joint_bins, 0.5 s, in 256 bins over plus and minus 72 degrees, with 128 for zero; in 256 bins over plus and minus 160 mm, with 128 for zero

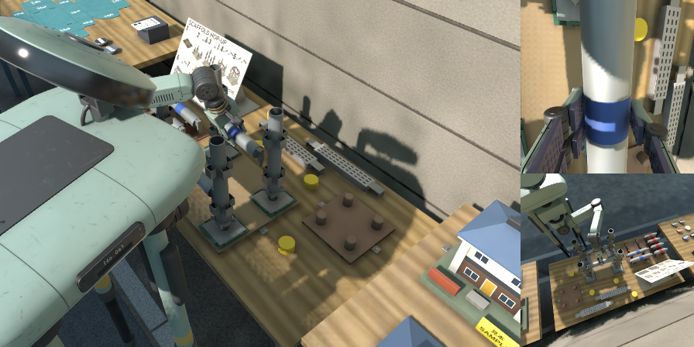R joints -84 100 77 127 86 74 63, 669 94 897, 38 -11 -92, 87 -29 40, 41. Torso joints 601. Base. Camera -206 -552 1770, 61 39 -69, 54 -84 0

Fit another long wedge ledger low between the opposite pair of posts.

137 128 133 121 131 127 127 68 128 128 128 128
